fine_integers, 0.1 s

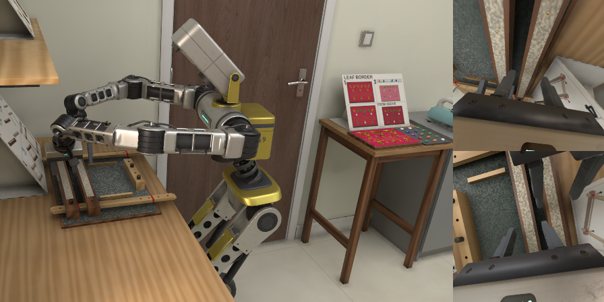R 534 -82 80, -4 42 -91, 100 10 0, 53. L 592 -23 79, 3 -42 -91, 100 10 -1, 53. Base. Camera 585 1468 798, -33 -86 -39, -94 32 9
53391,-8173,8005,-18745,-20622,-4183,5327,59243,-2305,7899,18769,20721,-4200,5326,0,0,0

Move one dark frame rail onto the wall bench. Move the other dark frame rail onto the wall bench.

53387,-8173,7405,-18842,-20547,-4205,5327,59313,-2232,7298,18782,20700,-4198,5326,-7,-1,0
